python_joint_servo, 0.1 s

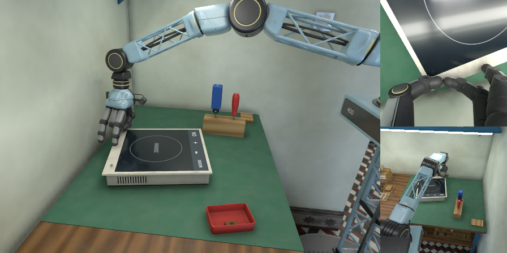R joints 19 71 14 46 -9 63 -82, 956 -192 79, 2 9 -100, 32 94 9, 1, tips 0 -14 158, 30 95 176, 0 10 160, -30 94 176. Torso joints 563. Base. Camera 685 741 557, 0 -90 -43, -100 -2 4
arm.servo_j([0.332, 1.248, 0.249, 0.805, -0.162, 1.104, -1.427])
arm.gripper.move(0.001)
arm.move_thumb(0.000, -0.014, 0.158)
arm.move_index(0.030, 0.095, 0.176)
arm.move_middle(0.000, 0.010, 0.160)
arm.move_ring(-0.030, 0.094, 0.176)
torso.move(0.563)
base.move(0.000, 0.000, 0.000)

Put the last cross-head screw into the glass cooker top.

arm.servo_j([0.330, 1.248, 0.247, 0.805, -0.163, 1.102, -1.423])
arm.gripper.move(0.000)
arm.move_thumb(0.000, -0.015, 0.158)
arm.move_index(0.030, 0.096, 0.176)
arm.move_middle(0.000, 0.009, 0.160)
arm.move_ring(-0.030, 0.094, 0.177)
